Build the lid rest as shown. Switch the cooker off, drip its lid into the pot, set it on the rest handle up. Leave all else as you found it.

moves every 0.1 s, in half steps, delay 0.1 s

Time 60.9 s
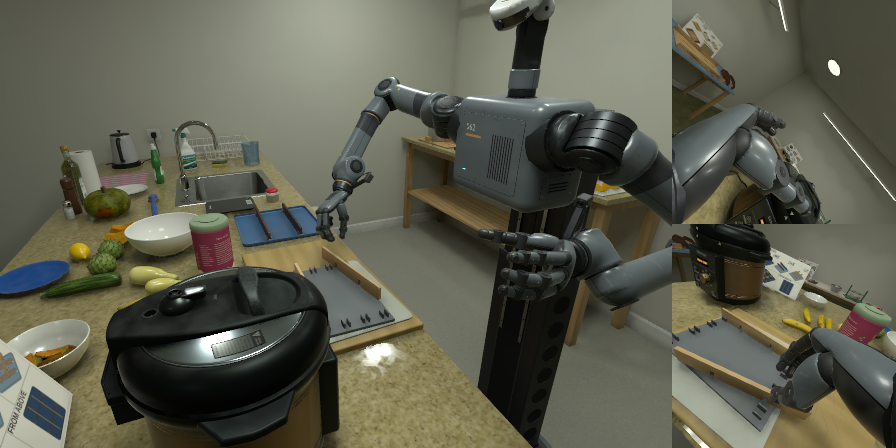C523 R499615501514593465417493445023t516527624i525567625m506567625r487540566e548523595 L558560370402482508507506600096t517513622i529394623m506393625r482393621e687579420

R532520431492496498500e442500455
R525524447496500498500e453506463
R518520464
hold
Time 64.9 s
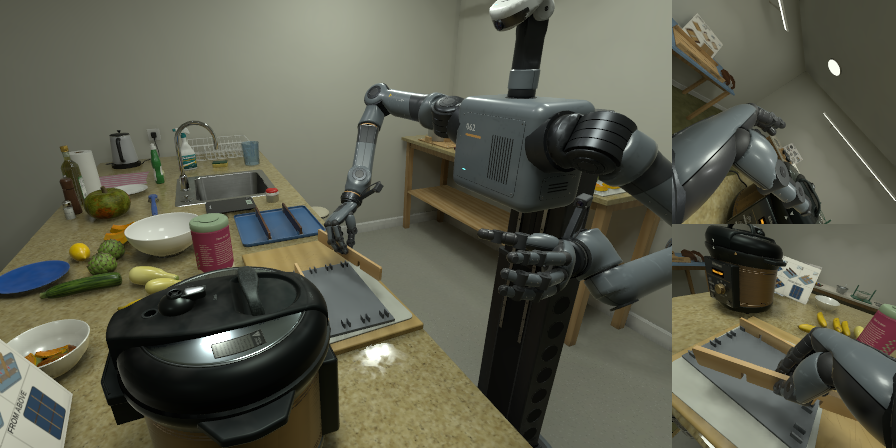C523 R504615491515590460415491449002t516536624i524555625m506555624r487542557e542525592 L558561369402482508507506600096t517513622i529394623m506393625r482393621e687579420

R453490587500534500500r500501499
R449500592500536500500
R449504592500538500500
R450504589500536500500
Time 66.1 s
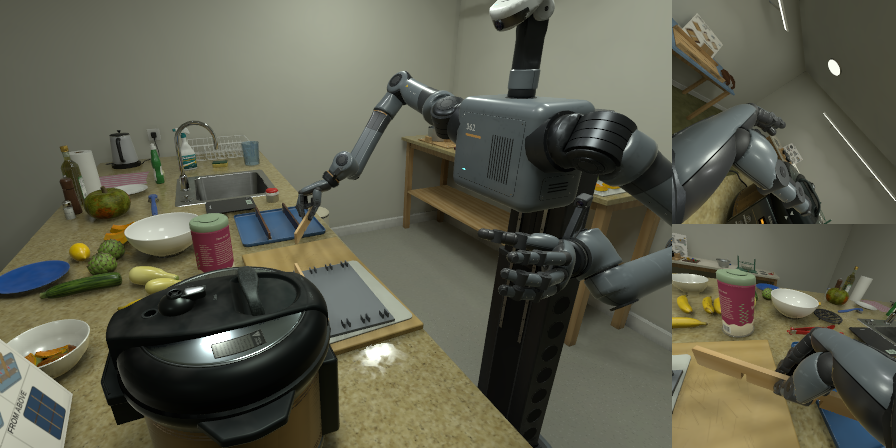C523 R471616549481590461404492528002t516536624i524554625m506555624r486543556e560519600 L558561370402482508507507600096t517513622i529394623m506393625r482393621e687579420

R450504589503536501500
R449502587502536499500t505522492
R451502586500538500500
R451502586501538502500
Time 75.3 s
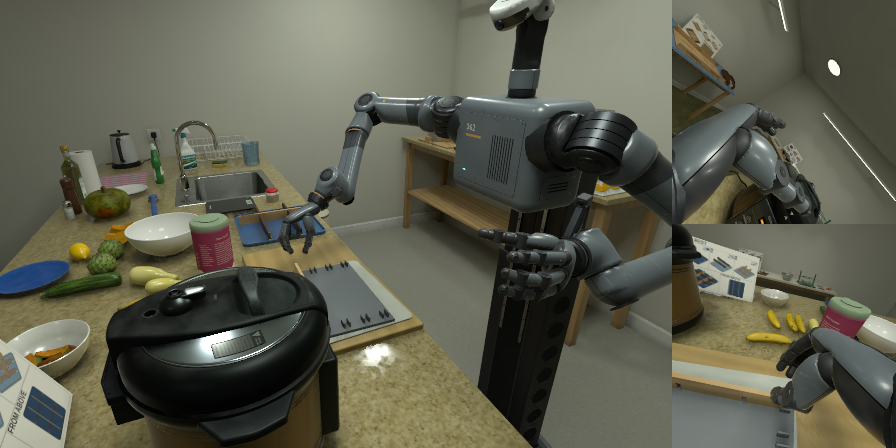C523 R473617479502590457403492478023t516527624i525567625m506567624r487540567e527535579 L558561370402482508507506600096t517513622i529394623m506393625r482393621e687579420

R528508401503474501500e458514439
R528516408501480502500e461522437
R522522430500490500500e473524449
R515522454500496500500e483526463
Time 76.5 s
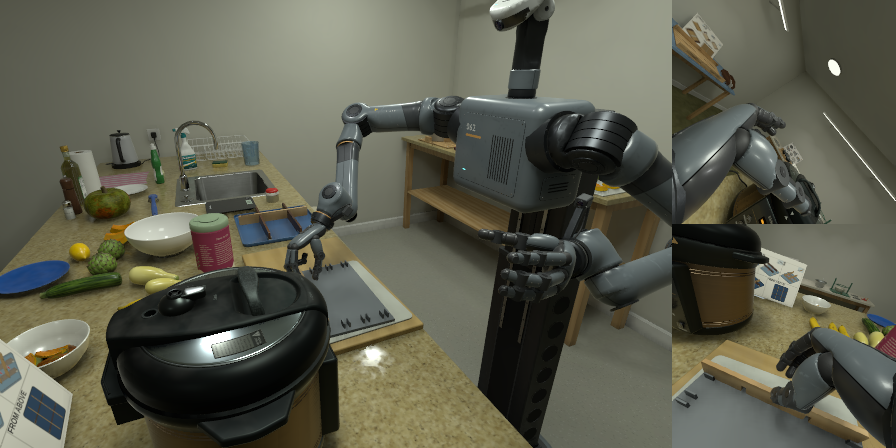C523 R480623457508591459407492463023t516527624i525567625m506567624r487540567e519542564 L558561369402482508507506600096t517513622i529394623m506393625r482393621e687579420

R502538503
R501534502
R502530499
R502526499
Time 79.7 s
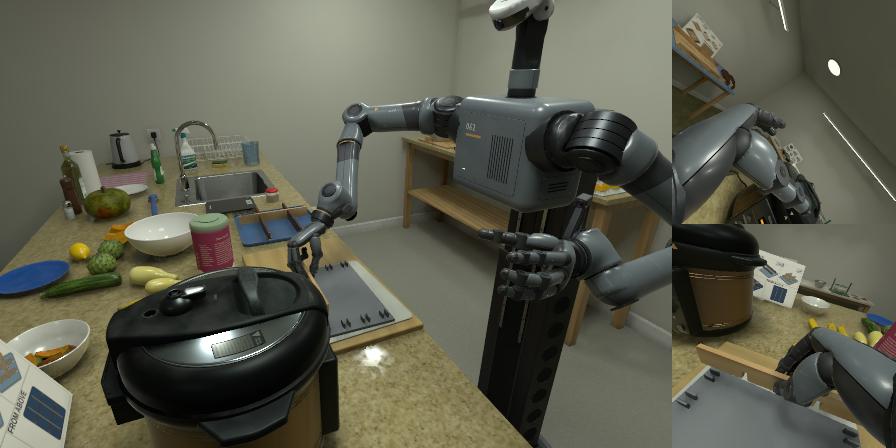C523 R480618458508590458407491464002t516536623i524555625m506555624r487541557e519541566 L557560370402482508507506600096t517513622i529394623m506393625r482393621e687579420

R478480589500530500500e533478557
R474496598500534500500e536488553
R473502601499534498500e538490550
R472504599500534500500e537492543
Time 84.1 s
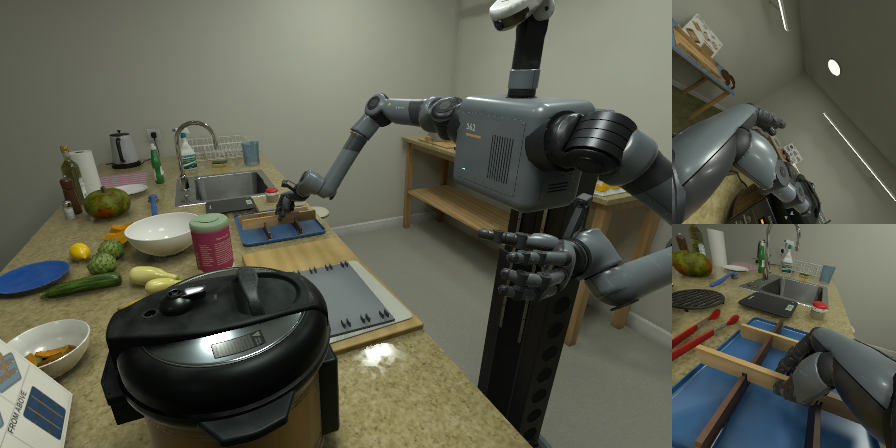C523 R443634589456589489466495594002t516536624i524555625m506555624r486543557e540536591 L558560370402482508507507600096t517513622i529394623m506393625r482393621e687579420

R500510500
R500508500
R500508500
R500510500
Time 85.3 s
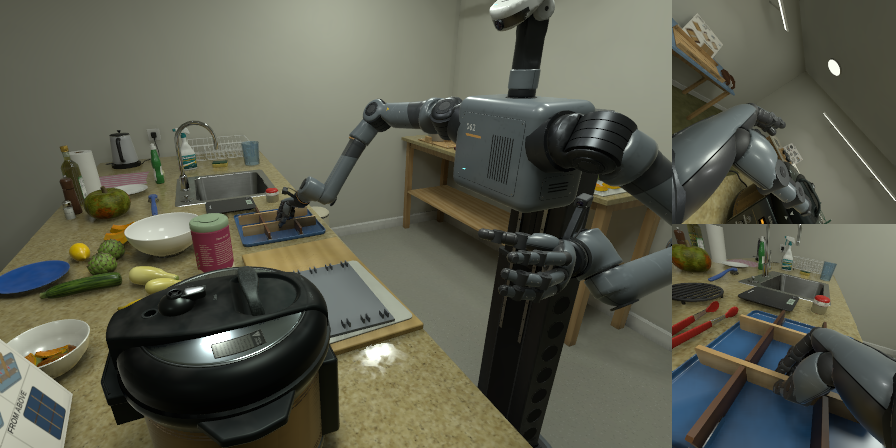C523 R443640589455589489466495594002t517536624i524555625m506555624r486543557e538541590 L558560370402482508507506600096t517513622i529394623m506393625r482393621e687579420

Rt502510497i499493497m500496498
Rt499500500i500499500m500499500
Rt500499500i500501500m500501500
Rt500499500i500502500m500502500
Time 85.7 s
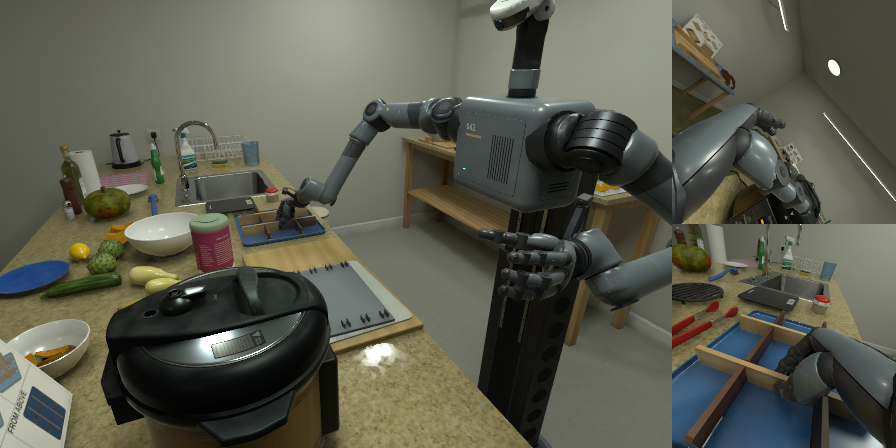C523 R443639589455589489466495594005t516535624i524556625m506556625r486543557e538540590 L558561370402482508507506600096t517513622i529394623m506393625r482393621e687579420

Rt500498500i500502500m500502500
Rt500498500i500502500m500503500
Rt500493500i501509500m500508500r500498504
Rt500492500i501510500m500510500r500499505
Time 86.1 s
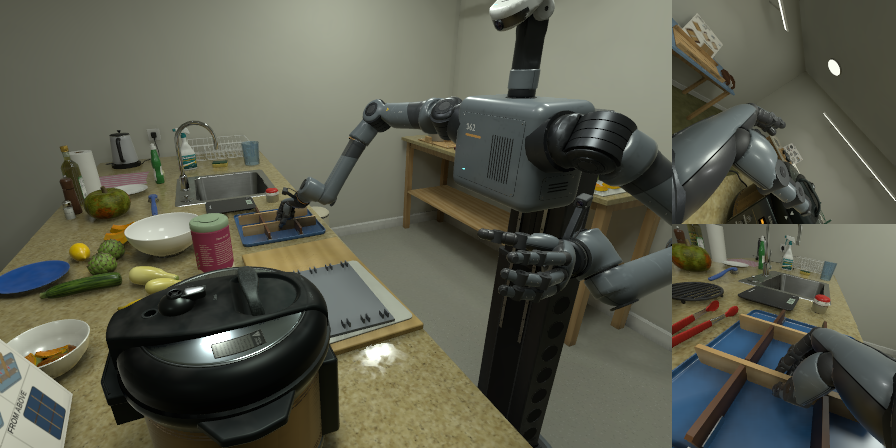C523 R443640589456589489466495594013t516531624i525560625m506561625r487542558e538541590 L558561370402482508507507600096t517513622i529394623m506393625r482393621e687579420

Rr500499505
Rt501497500r500499505
Rr500499504
Rr500499503
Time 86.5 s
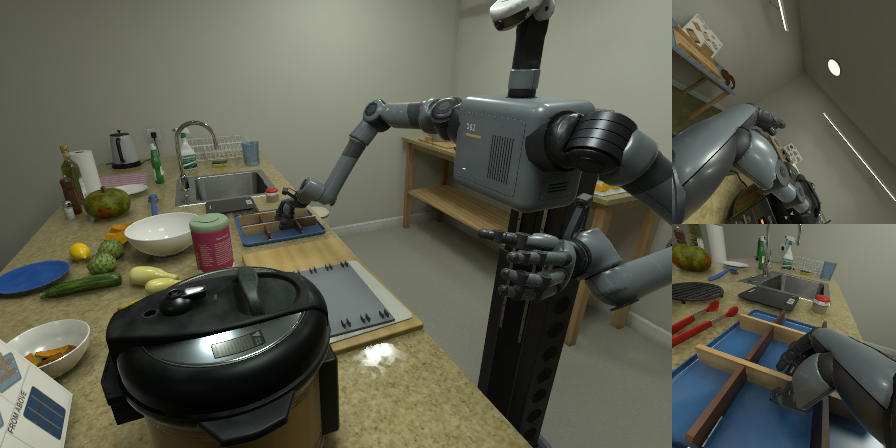C523 R443640589456589489466495594026t517525624i525568625m506568625r487541564e538541590 L558560370402482508507507600096t517513622i529394623m506393625r482393621e687579420

Re511510507
Rr500500501e516520512
Rr500500501e522526515
R500500500e519530512
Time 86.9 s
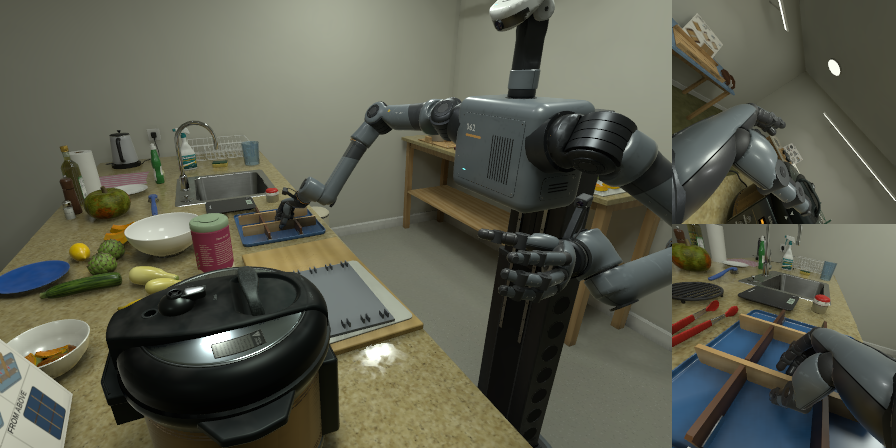C523 R443640589456589489466495594026t517525624i525568625m506568625r487540566e541544592 L558561370402482508507506600096t517513622i529394623m506393625r482393621e687579420

Re520528511
Re519528510
Re521532509
Re523536508
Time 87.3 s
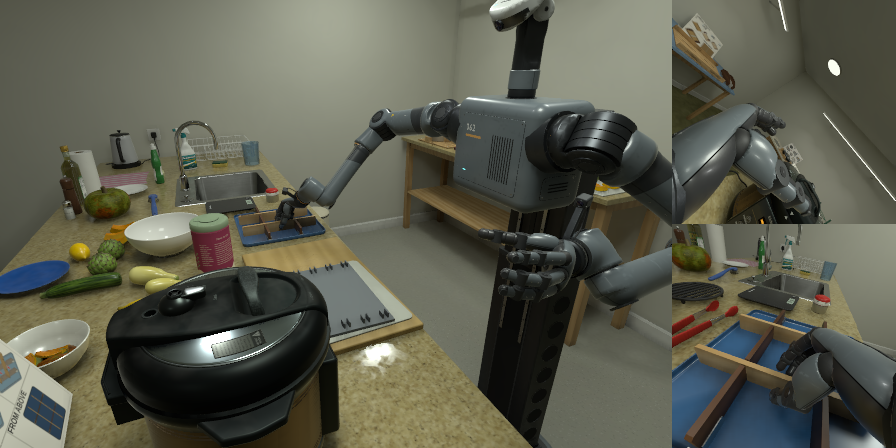C523 R443640589456589489466495594026t517525624i525568625m506568625r487540567e544549594 L558560370402482508507507600096t517513622i529394623m506393625r482393621e687579420

Re522540506
Re524540505
R500500500e524542502
Re525546499
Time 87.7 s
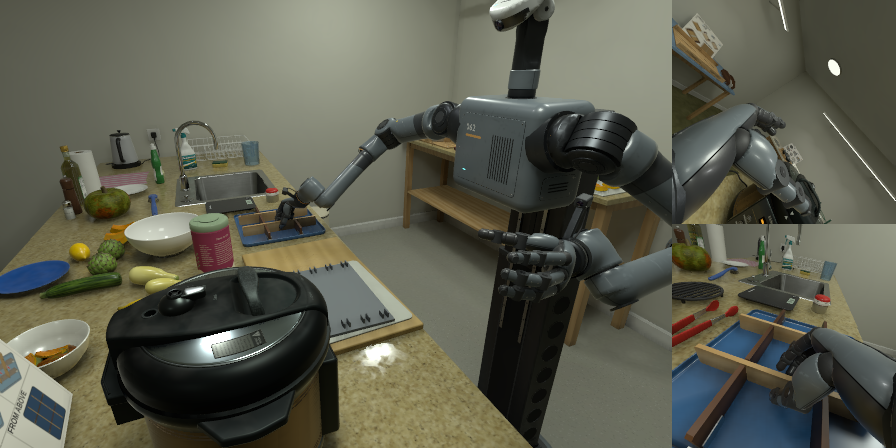C523 R443640589456589489466495594026t517525624i525568625m506568625r487540567e549557595 L558561370402482508507507600096t517513622i529394623m506393625r482393621e687579420

Re525552495
Re527554491
Re527556487
Re527558482
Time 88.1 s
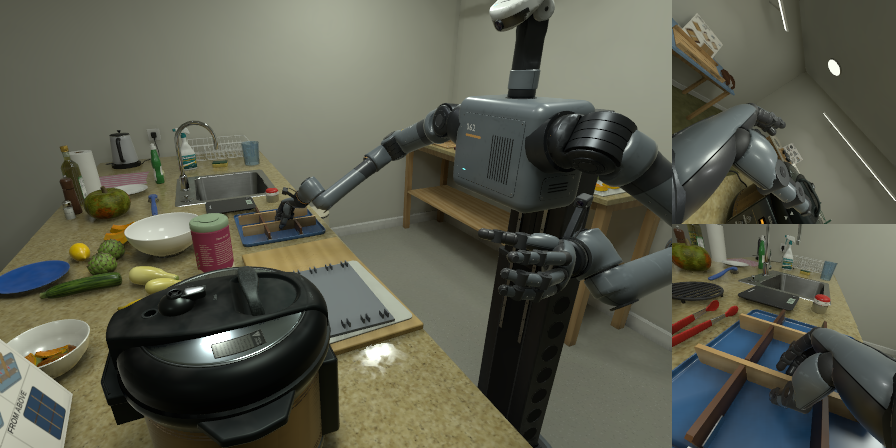C523 R443640589456589488466495594026t517525624i525568625m506568625r487540567e556571593 L558560370402482508507507600096t517513622i529394623m506393625r482393621e687579420

Re524558477
Re522558471
Re521558465
Re520558458
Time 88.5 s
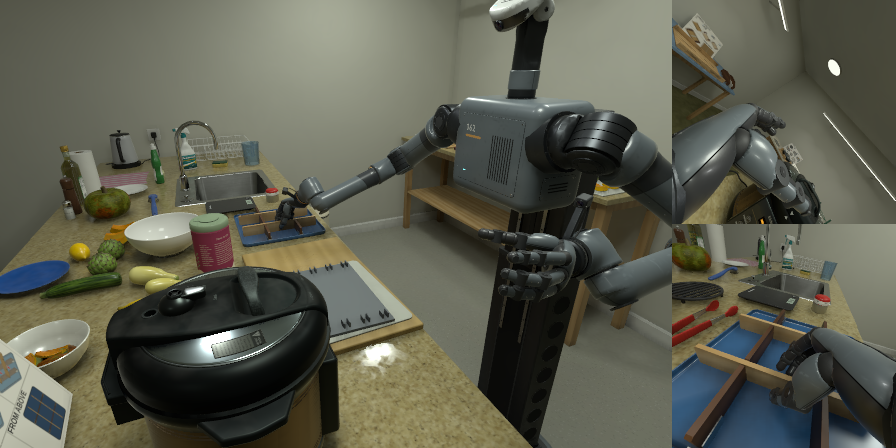C523 R443640589456589488466495594026t517525624i525568625m506568625r487540567e560580589 L558560370402482508507507600096t517513622i529394623m506393625r482393621e687579420

Re517554453
Re512552449
Re509548444
Re506544439
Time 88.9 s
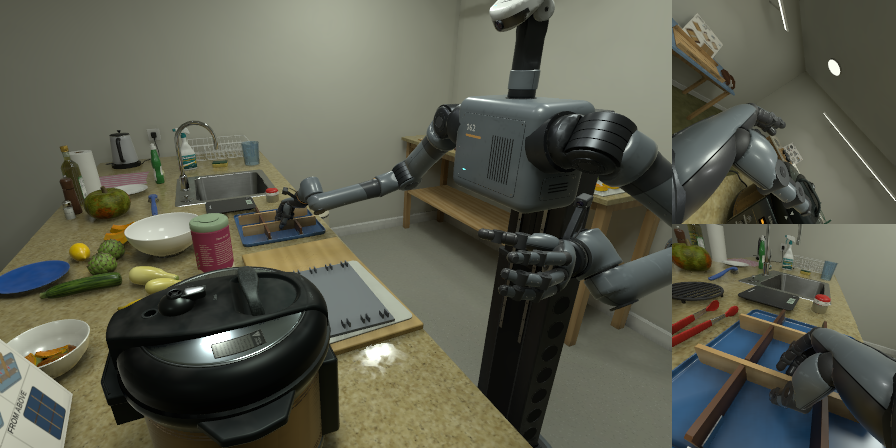C523 R443640589456589488466495594026t517525624i525568625m506568625r487540567e564595576 L558561370402482508507506600096t517513622i529394623m506393625r482393621e687579420

Re502540436
R501490497e501526453
R502468499e501510481
R500438500e498496504
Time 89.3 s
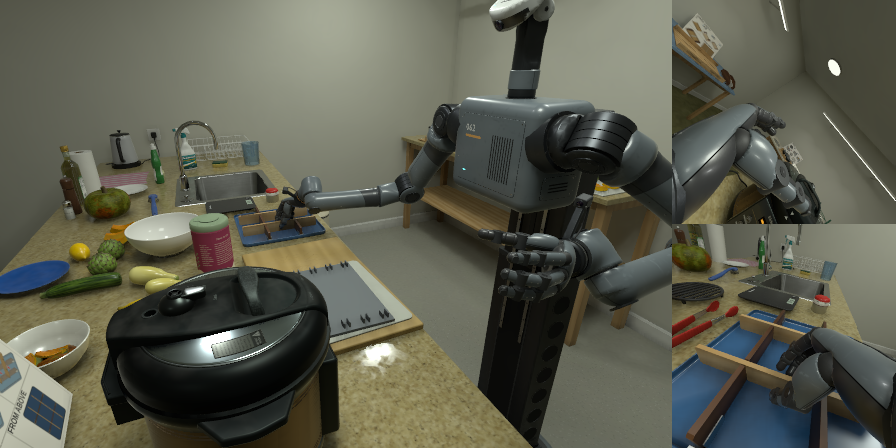C523 R443637589455589489466495594026t517525624i525568625m506568625r487540567e564601567 L557561370402482508507506600096t517513622i529394623m506393625r482393621e687579420

R499412498e495490515
R499400491501492502500
R499400482502482503500
R500414472503474505500
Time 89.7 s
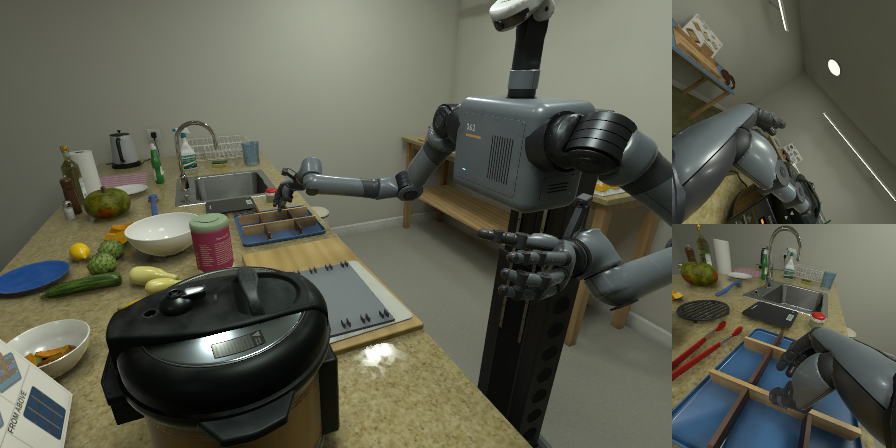C523 R443616587455588487460493591026t517525624i525568625m506568625r487540567e563598570 L558561370402482508507507600096t517513622i529394623m506393625r482393621e687579420

R501434465504468507500
R501452462505464509500
R500456461505464509500
R501458462505464509500e514484531
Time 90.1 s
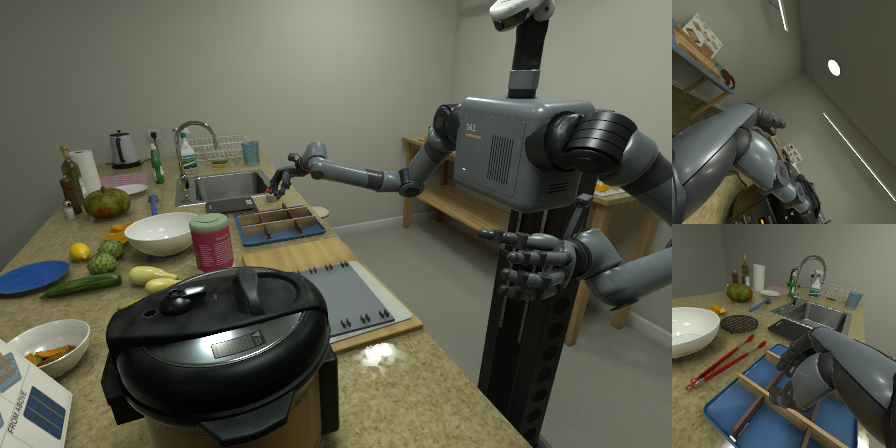C523 R443605580454586480441488580026t517525624i525568625m506568625r487540567e566597574 L558560370402482508507506600096t517513622i529394623m506393625r482393621e687579420

R500458461504462507500
R503460461504462507500
R503458461503464510500
R506462462503464510500
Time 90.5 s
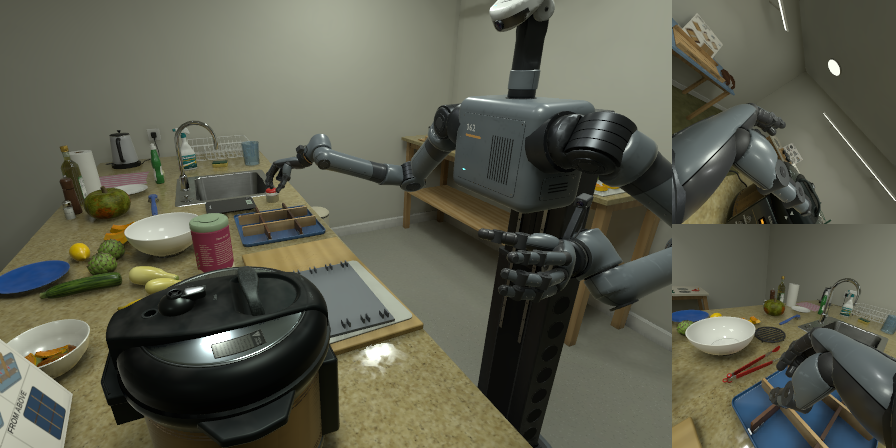C523 R444595570456584469421480558026t517525624i525568625m506568625r487540567e569593581 L558560370402482508507507600096t517513622i529394623m506393625r482393621e687579420

R507462461505464509500
R510466462504464507500
R512468461504462507500
R512468461505462509500
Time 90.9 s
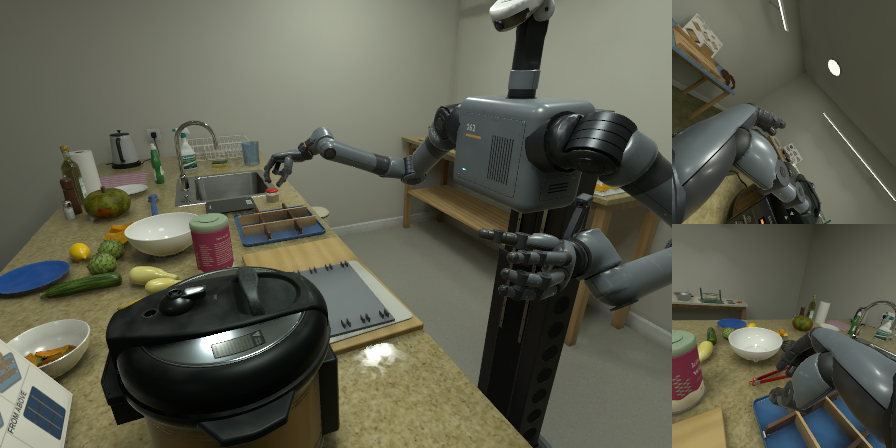C523 R446587561461583461410473533026t517525624i525568625m506568625r487540567e570588587 L558560370402482508507507600096t517513622i529394623m506393625r482393621e687579420

R515468461505464509500
R516472460502464508500
R518474459502464508500
R521474460504464507500
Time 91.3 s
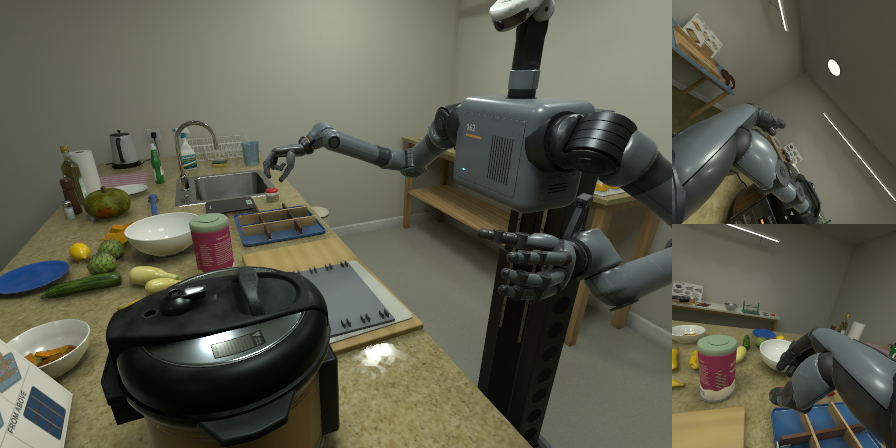C523 R449581552467582454406466506026t517525624i525568625m506568625r487540567e571582592 L558561370402482508507507600096t517513622i529394623m506393625r482393621e687579420

R522476462505462509500
R522476462505462509500
R523476459504464507500
R522476457504464507500
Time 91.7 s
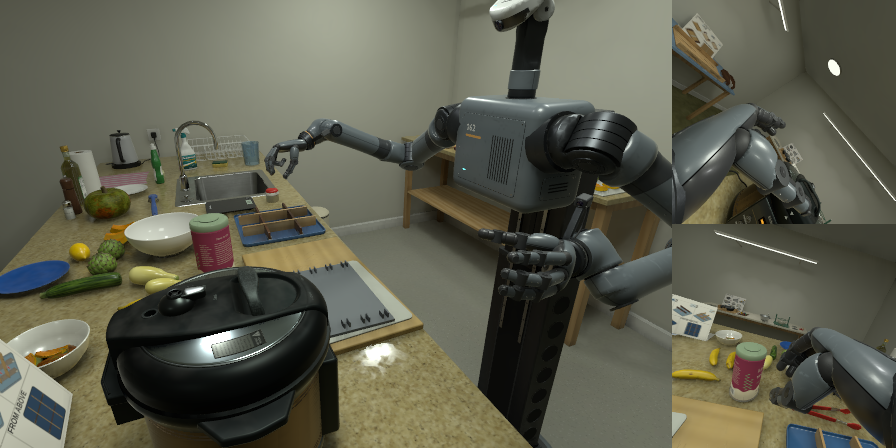C523 R455576543475583449411460479026t517525624i525568625m506568625r487540567e569578595 L558560370402482508507507600096t517513622i529394623m506393625r482393621e687579420

R523476459504464507500
R521476460504464507500
R521478460504464507500
R519480466504468507500
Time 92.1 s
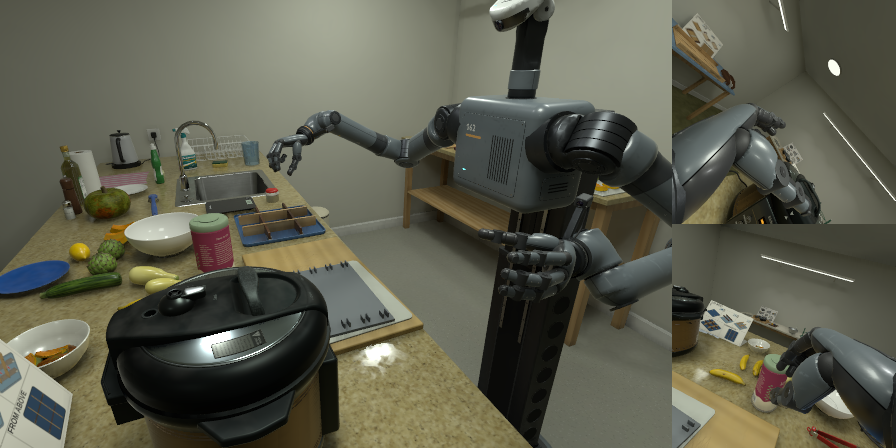C523 R459571535484583447421457457026t517525624i525568625m506568625r487540567e566576595 L558560370402482508507506600096t517513622i529394623m506393625r482393621e687579420

R514484473503474505500
R509490483502484503500
R505496493
hold
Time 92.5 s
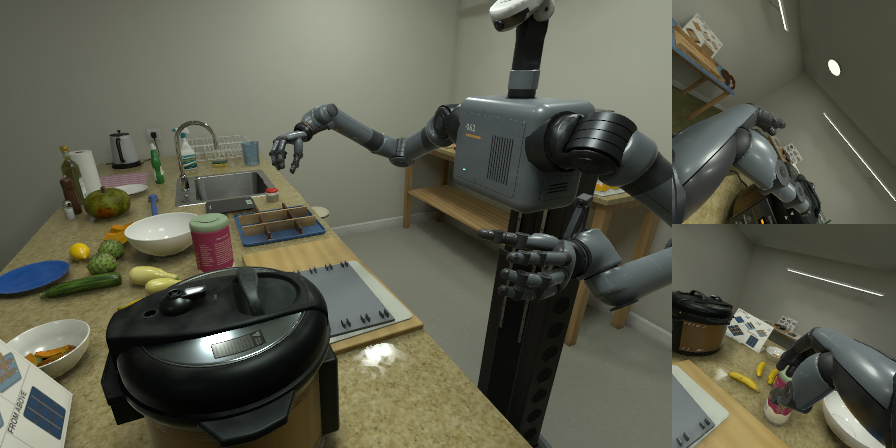C523 R462568530489584447431455444026t517525624i525568625m506568625r487540567e562575594 L558561370402482508507506600096t517513622i529394623m506393625r482393621e687579420

hold
hold
Lt505497501i500497499m500499500
Lt534477502i501491496m500492499r500497499
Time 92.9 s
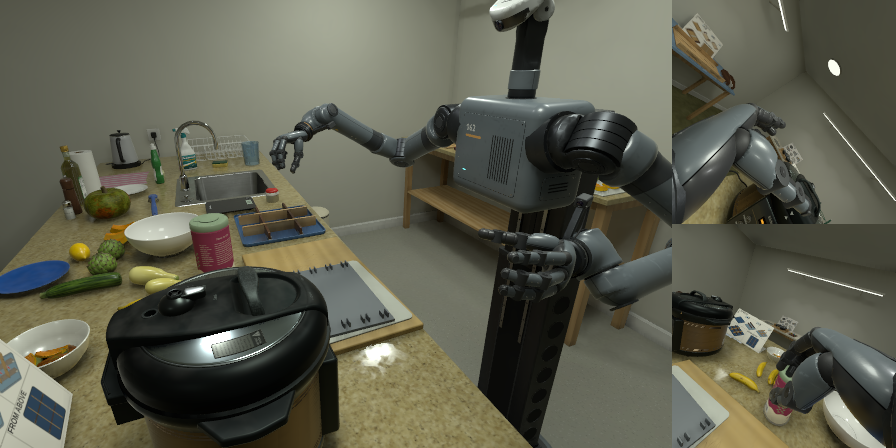C523 R462568530489584447430455444026t517525624i525568625m506568625r487540567e562575594 L558560370402482508507506600096t518512622i529393623m506393625r482393621e687579420

Lt557447490i503476486m500481496r499488495
Lt552421469i504469477m500463484r498476488
R500500500 Lt514413454i503473476m500466480r497474484
Lt486436463i502486486m500482487r498477483
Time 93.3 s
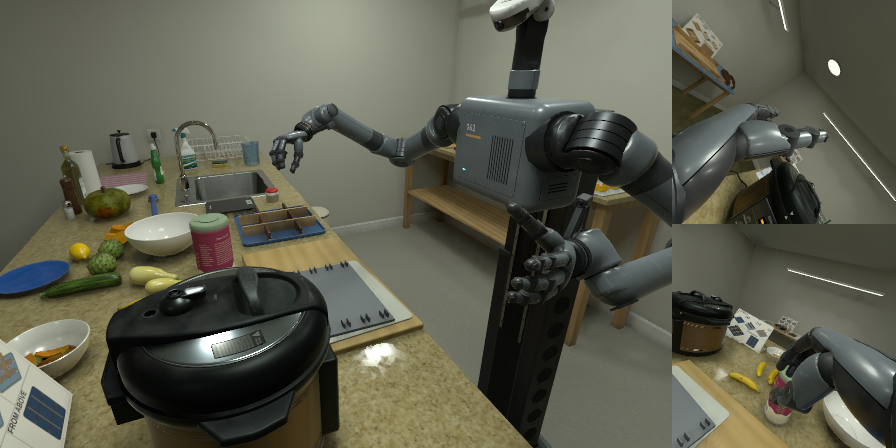C523 R462568530489584447430455444026t517525624i525568625m506568625r487540567e562575594 L558560370402482508507506600066t582447603i532367607m506362615r480374613e687579420

Lm500491491r499487488
Lt488490496i500500499m500496497
Lt495503506i500503503m500517512r501508507
Lt491511514i498515513m500575521r505553522
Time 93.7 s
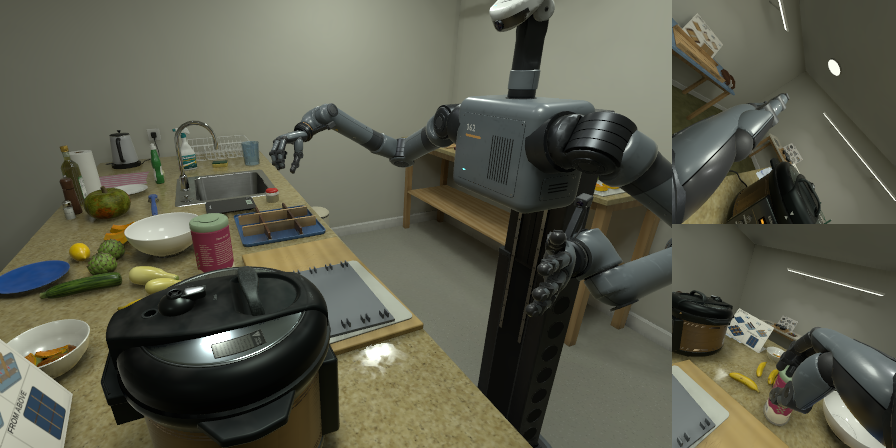C523 R462568530489584447430455444026t517525624i525568625m506568625r487540567e562575594 L558561370402482508507506600027t562401578i533363603m506353608r479359600e687579420

Lt483517516i498519514m500605484r509596499
Lt476517512i498520512m500582447r507588456
Lt483511505i499512506m500535448r503547444
Lt491506501r500510465
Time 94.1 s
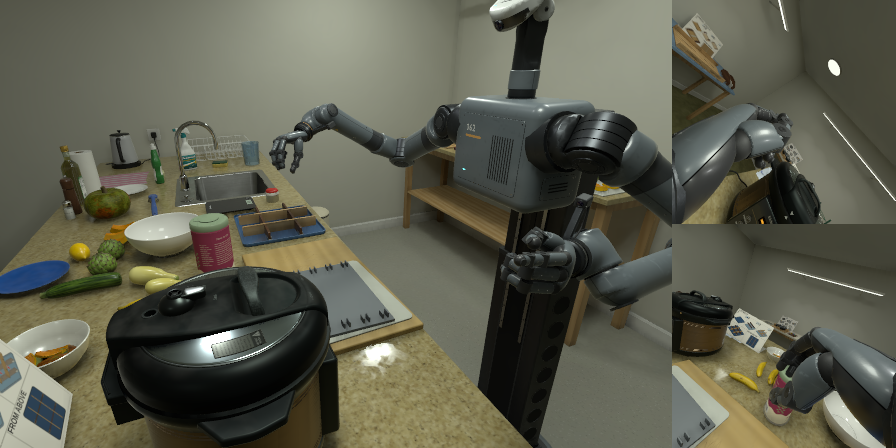C523 R462568530489584447430455444026t517525624i525568625m506568625r487540567e562575594 L558560370402482508507506600000t539419594i530389622m506460575r487463574e687579420

Lt497504502i500500499m500501493
Lt498502501i500498498m500499495r500500494
Li500497498m500499496r500499496
L499500498505500504500t499500499r500499497
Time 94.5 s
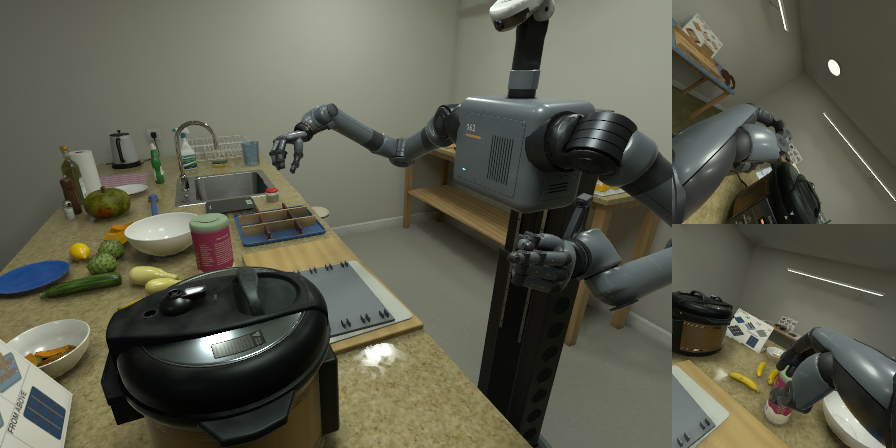C523 R462568530489584447430455444026t517525624i525568625m506568625r487540567e562575594 L558561370402482508507506600000t536423595i529393623m506460566r487463561e687579420

L501500497514502508500
L500498496523504512500
L498498492532506519500
L498500489540508525500
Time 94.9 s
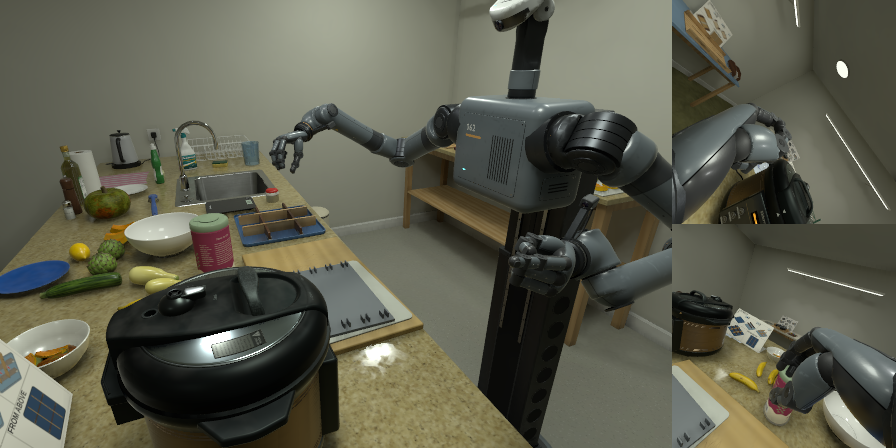C523 R462568530489584447430455444026t517525624i525568625m506568625r487540567e562575594 L557560368404471507510491599000t535423594i529393623m506460565r487462559e686580420

L499502487549508529500
L499506482557508534500e490510494
L498510480564510539500e491508489
L498516476573510543500e489510488
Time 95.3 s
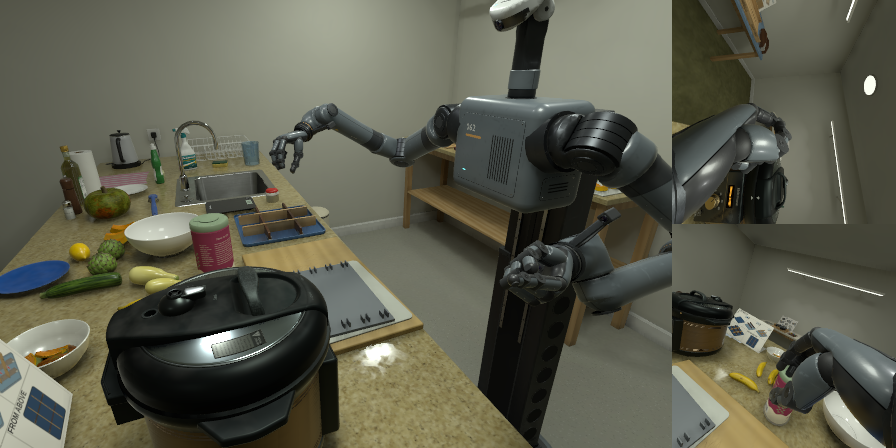C523 R462568530489584447430455444026t517525624i525568625m506568625r487540567e562575594 L557560364415447496524455586000t535423594i529393623m506460565r487462559e684582418

L497522474580510546500e486514492
L496530472586510549500e485514490
L492540474592510551500e484514488
L489550476595508552500e484514488
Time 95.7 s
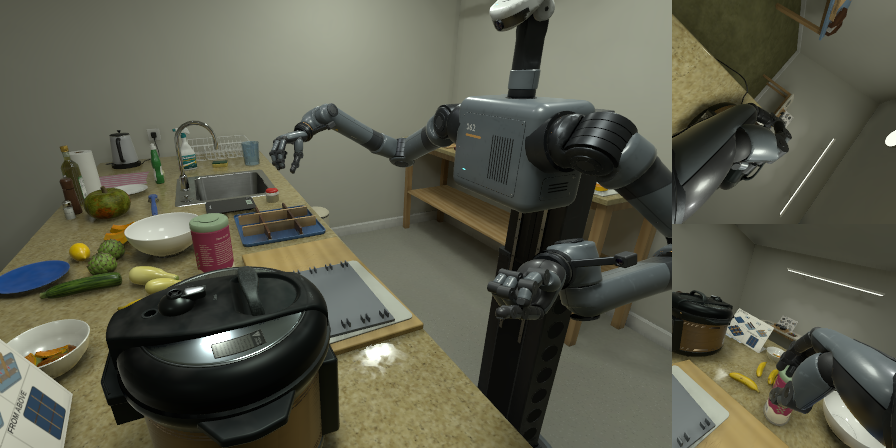C523 R462568530489584447430455444026t517525624i525568625m506568625r487540567e562575594 L557566357436434462553426541000t535423594i529393623m506460565r487462559e681585416

L486558480600506553500e483514487
L483566487603504554500e485512486
L480574493603504551500e484510484
L475576501603502551500e484510484
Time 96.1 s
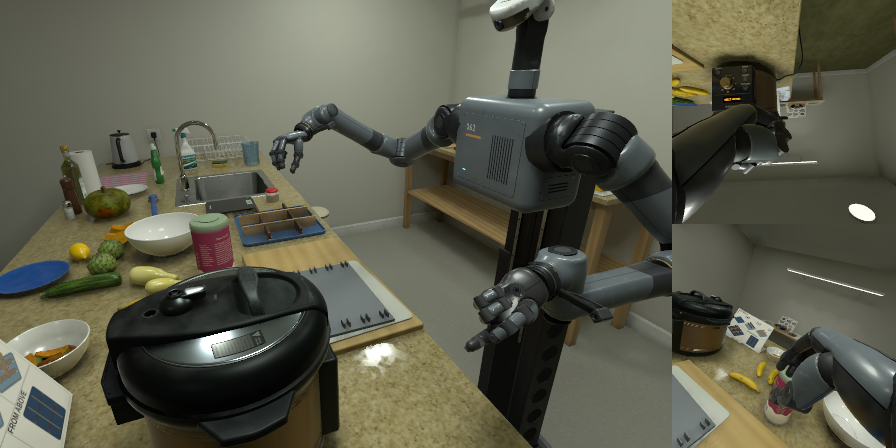C523 R462568530489584447430455444026t517525624i525568625m506568625r487540567e562575594 L553581353456460420581443484000t535423594i529393623m506460565r487462559e677589414

L472578512604498548500e483510482
L470578520605496546500e483510482
L468576528603496542500e484508484
L467572535598494538500e484508484
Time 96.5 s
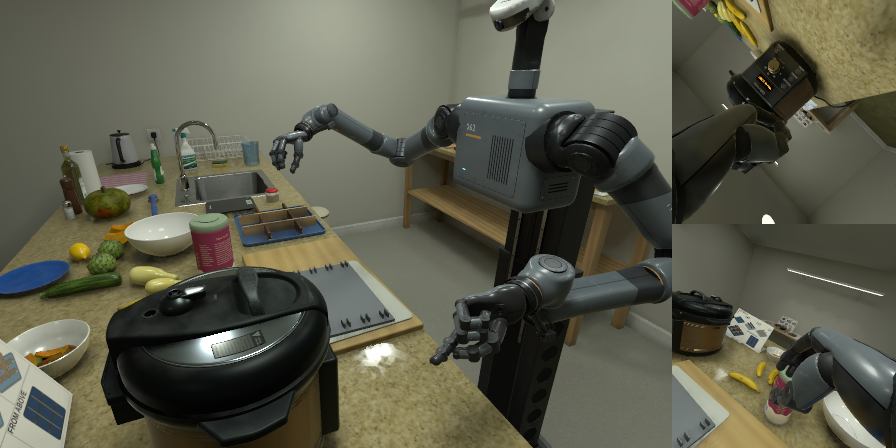C523 R462568530489584447430455444026t517525624i525568625m506568625r487540567e562575594 L547600356462517409592498461000t535423594i529393623m506460565r487462559e672591411

L470566540594492535500e485508486
L469558543590490531500e485506486
L472550544585488527500e485506486
L474546543579488524500e486506487
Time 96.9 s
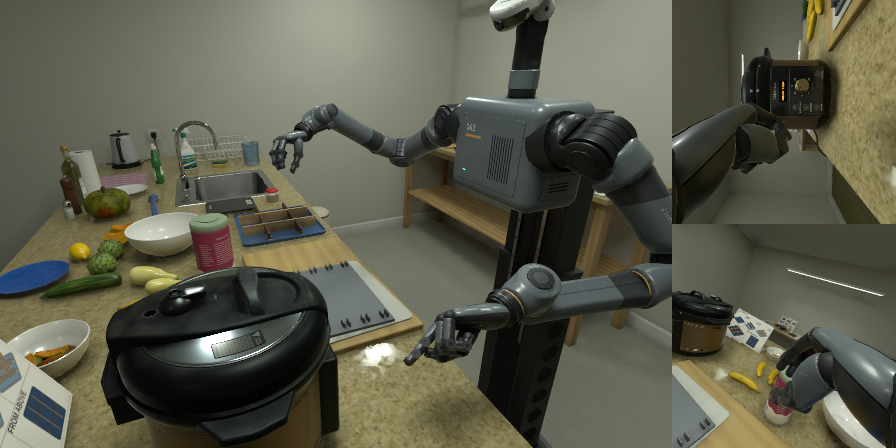C523 R462568530489584447430455444026t517525624i525568625m506568625r487540567e562575594 L541614365459559430590537478000t535423594i529393623m506460565r487462559e670593409

L476538542571488519500e487506489
L480530537563490517500e490504490
L484526532554490513500e491502492
L487522529544492509500e492502493
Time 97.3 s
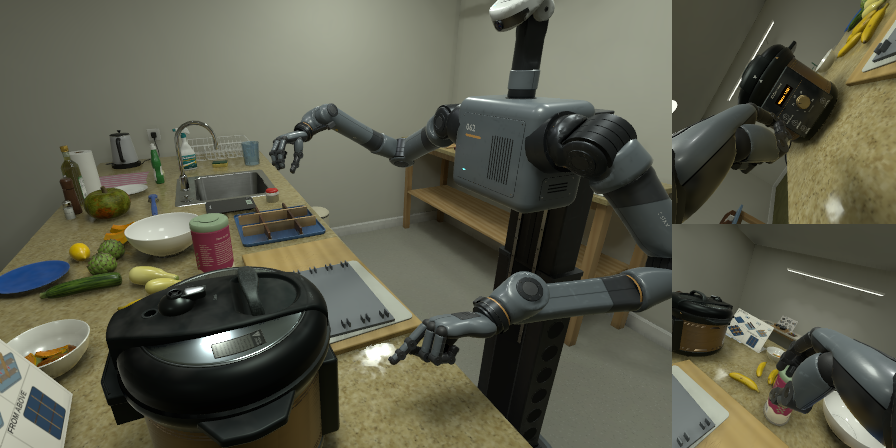C523 R462568530489584447430455444026t517525624i525568625m506568625r487540567e562575594 L536623375454581464584553510000t535423594i529393623m506460565r487462559e667594407

L490516522535492508500e493502495
L493510516526494506500e495502496
L496506509515498503500
L498502504507500500500
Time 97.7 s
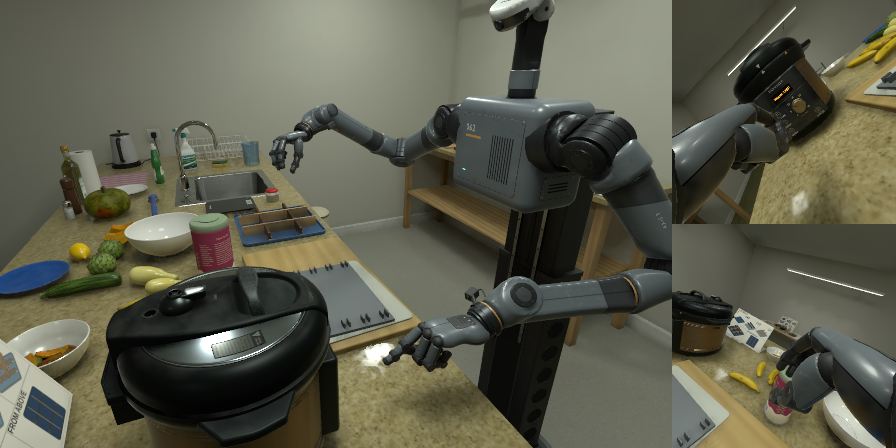C523 R462568530489584447430455444026t517525624i525568625m506568625r487540567e562575594 L534626380452586482581552527000t535423594i529393623m506460565r487462559e665595406

hold
hold
L498500501
L487508510
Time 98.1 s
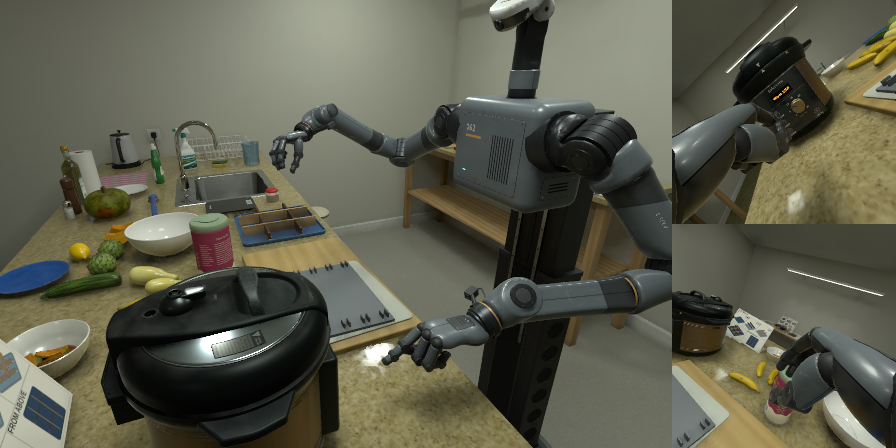C523 R462568530489584447430455444026t517525624i525568625m506568625r487540567e562575594 L534626380452586483581551528000t535423594i529393623m506460565r487462559e665595405

L473518518
L463524524498498501500
L456528528
L453530530
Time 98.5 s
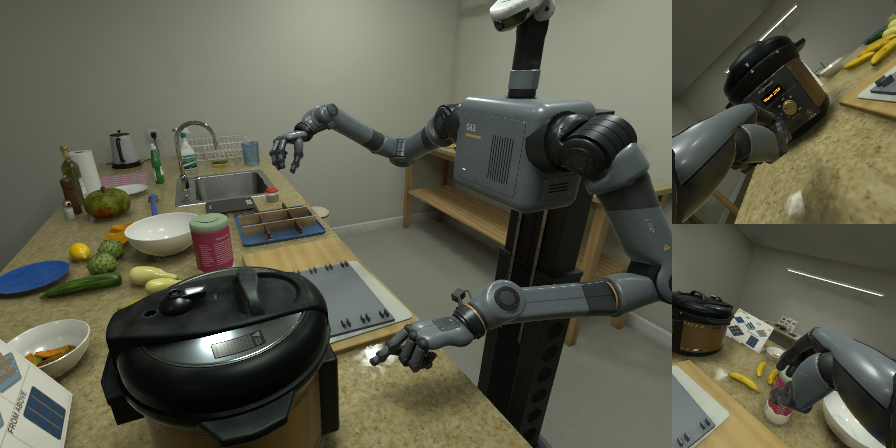C523 R462568529489584447430455444026t517525624i525568625m506568625r487540567e562575594 L527630384451586483581552529000t535423594i529393623m506460565r487462559e660600409

L453530530
L453528527
L454528524
L458522515
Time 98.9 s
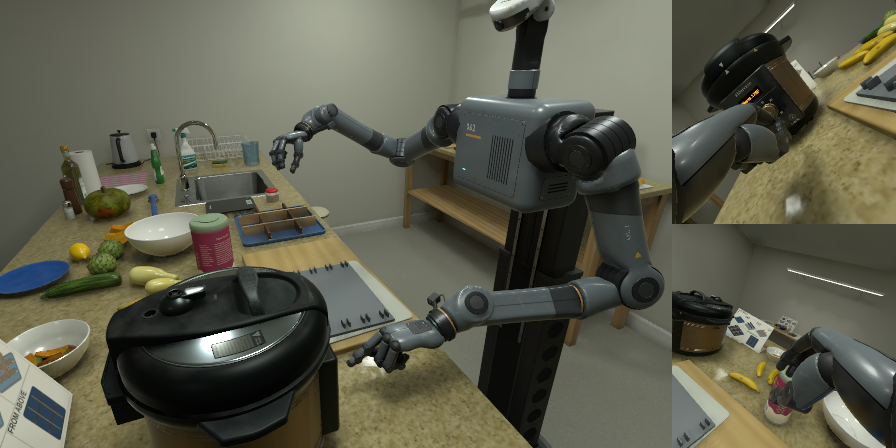C523 R462568530489584447430455444026t517525624i525568625m506568625r487540567e562575594 L516638391451586482581552529000t535423594i529393623m506460565r487462559e647607417

L464516505e464510502
L469510495e468506493
L474506492e475504493
Le486502496
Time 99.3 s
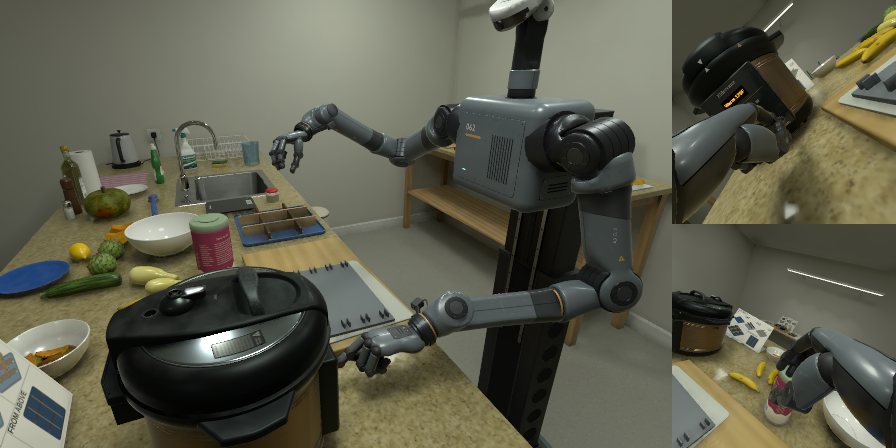C523 R462568530489584447430455444026t517525624i525568625m506568625r487540567e562575594 L508641391451586482581552529000t535423594i529393623m506460565r487462559e640609417

L497500499
hold
hold
L498500497500498500500
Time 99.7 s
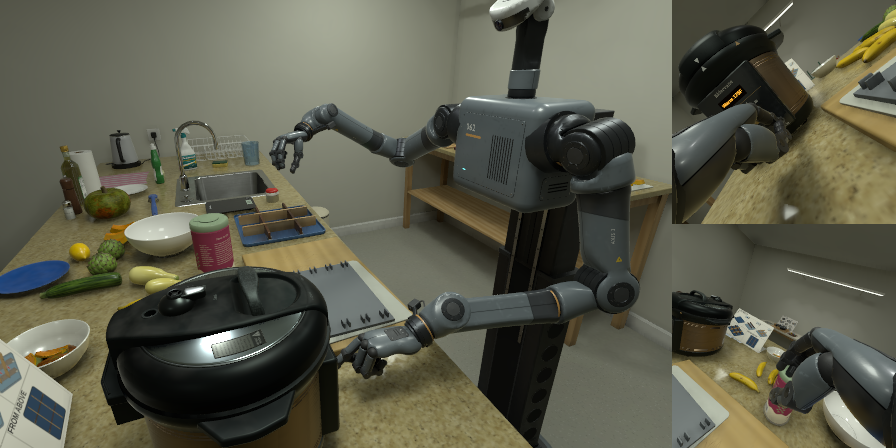C523 R462568530489584447430455444026t517525624i525568625m506568625r487540567e562575594 L508641391451586482581552529000t535423594i529393623m506460565r487462559e639609417

L494500494
L490500494
L490500494
L491500496
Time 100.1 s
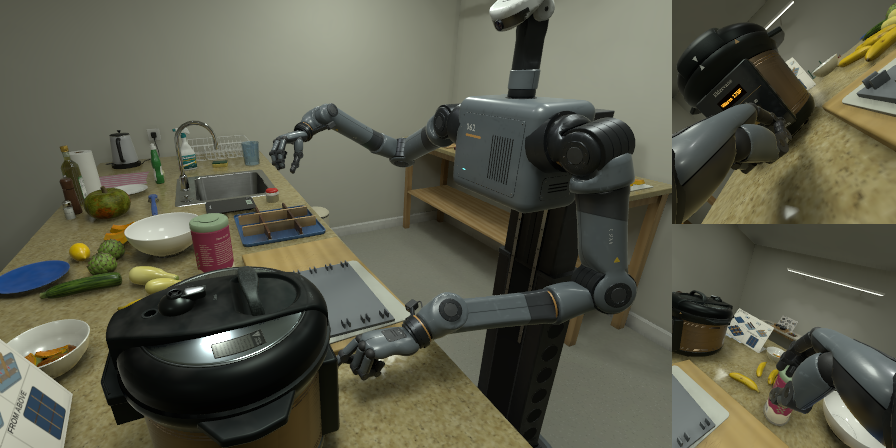C523 R462568530489584447430455444026t517525624i525568625m506568625r487540567e562575594 L506641390451586482580552529000t535423594i529393623m506460565r487462559e637610417

L494500497
L494500497
L494500497
L494500497i500496497
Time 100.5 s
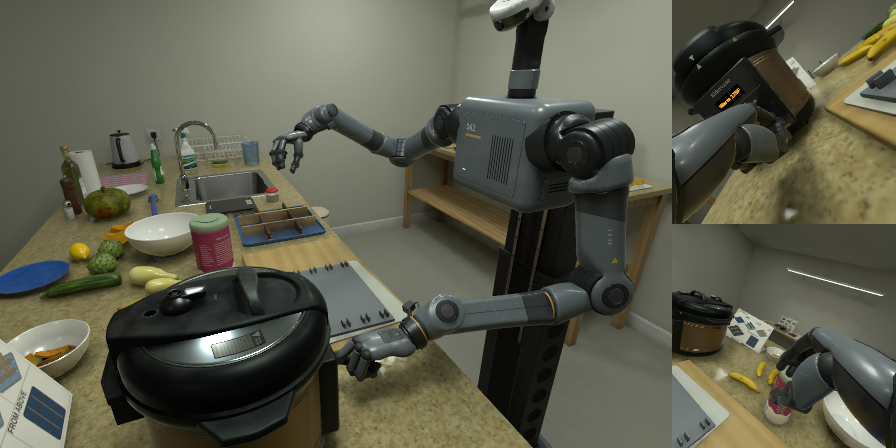C523 R462568530489584447430455444026t517525624i525568625m506568625r487540567e562575594 L505641389451585482580552529000t535423594i529394623m506460565r487462559e636610416

L492500498i501495496
L491502496502498499500
L499504498502500499500i501493495
hold
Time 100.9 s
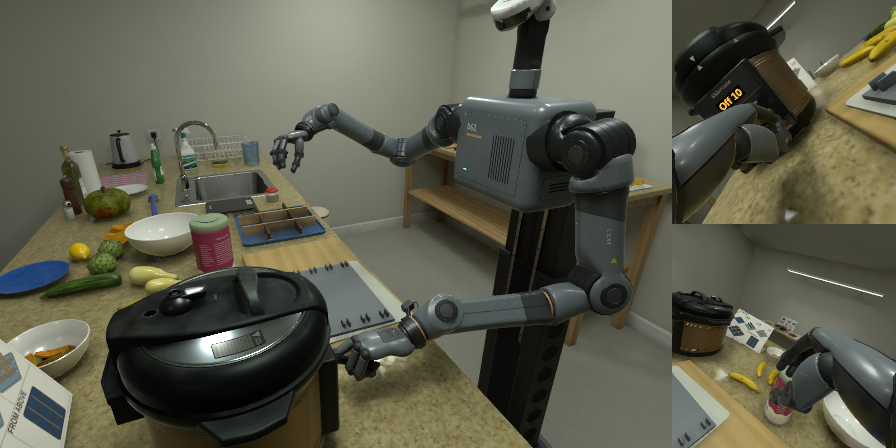C523 R463568530489584447430455444026t517525624i525568625m506568625r487540567e562575594 L504640389451585482580552530000t535423594i529395622m506460565r487462559e635610416

Li501494497
Li501494497
hold
Li501493497
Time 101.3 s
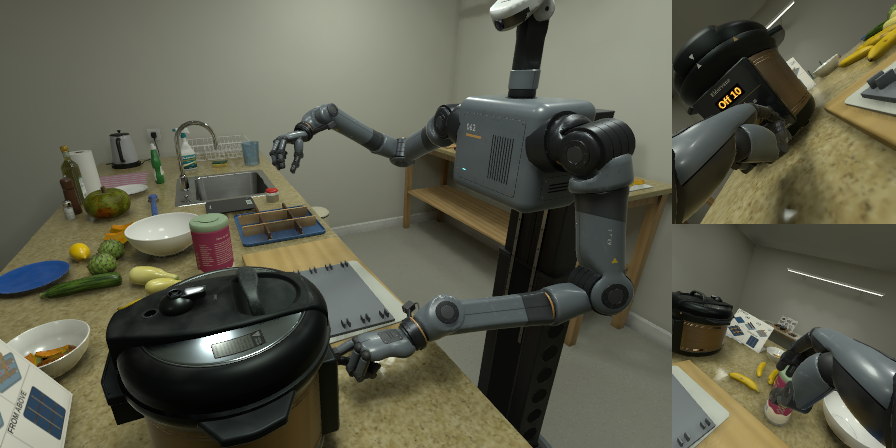C523 R462568530489584447430455444026t517525624i525568625m506568625r487540567e562575594 L505641389451585482580552529000t535423594i529391619m506460565r487462559e636610416

L503498501499498498500i501492497
L518496508
L539492515i501492498
L560482516i500501501
